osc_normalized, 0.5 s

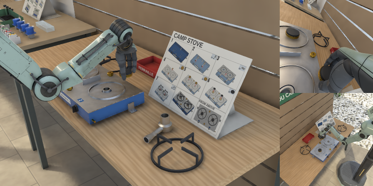R 675 36 926, -1 0 -100, 69 73 -1, 49, tips 19 22 149, 28 90 150, 5 91 150, -16 84 146. Base. Camera -78 -1112 1558, 51 72 -47, 79 -61 -6

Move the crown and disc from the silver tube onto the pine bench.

[0.359, 0.037, -0.307, -0.009, -0.002, 0.279, 0.39, 0.000, 0.000, 0.000, 0.000, 0.000, 0.000, 0.000, 0.000, 0.000, 0.000, 0.000, 0.000, 0.000, 0.000, 0.000]
